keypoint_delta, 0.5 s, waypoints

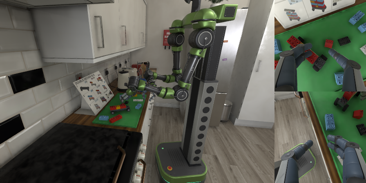R 89 485 1102, -34 79 -50, -90 -12 42, 38, tips 0 -28 145, 12 27 147, -12 27 147. L -108 456 1016, -55 78 29, 59 11 80, 44, tips 0 31 145, 12 -30 147, -12 -30 147. Base. Camera 1460, 0 35 94, 100 0 0

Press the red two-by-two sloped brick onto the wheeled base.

R501500500506502500497501503t500500500i500500500m500500500 L475533536529500518507499538t500500500i500500500m500500500 B500500500
